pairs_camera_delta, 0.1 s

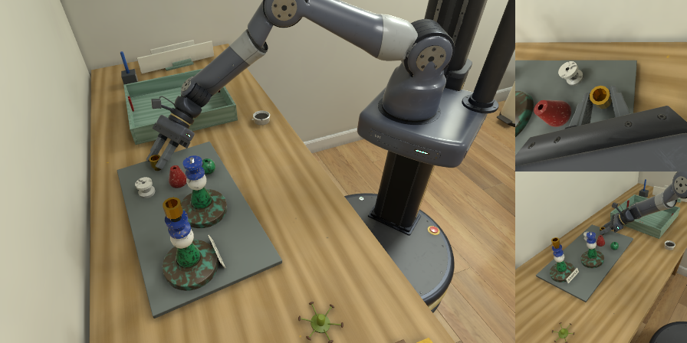R -282 -29 995, -50 87 -4, -75 -41 53, 33. Base. Camera 663, -6 -74 -66

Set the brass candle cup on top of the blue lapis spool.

position x=+0 y=+0 z=+0 rotation rx=+0.0 ry=+0.0 rz=+0.1 grip=-14 | base forward=+0 left=+0 turn_left=+0.0
